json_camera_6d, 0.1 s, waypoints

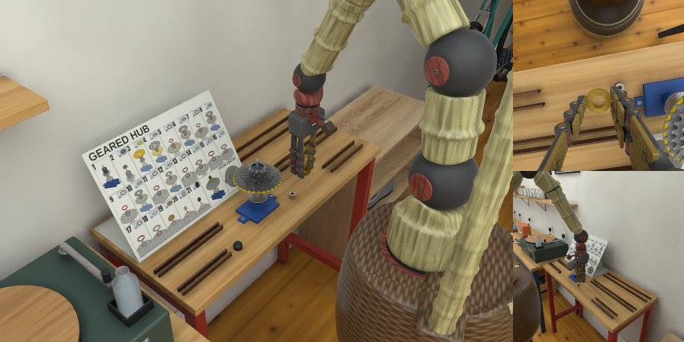R 135 -15 1392, 1 80 60, -74 41 -53, 38. Base. Camera 919, -1 -80 -60
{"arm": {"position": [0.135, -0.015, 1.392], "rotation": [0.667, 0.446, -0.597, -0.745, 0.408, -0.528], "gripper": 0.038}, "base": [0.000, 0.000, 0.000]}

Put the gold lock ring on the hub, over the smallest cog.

{"arm": {"position": [0.114, -0.041, 1.360], "rotation": [0.854, 0.305, -0.422, -0.521, 0.516, -0.680], "gripper": 0.027}, "base": [0.000, 0.000, 0.000]}
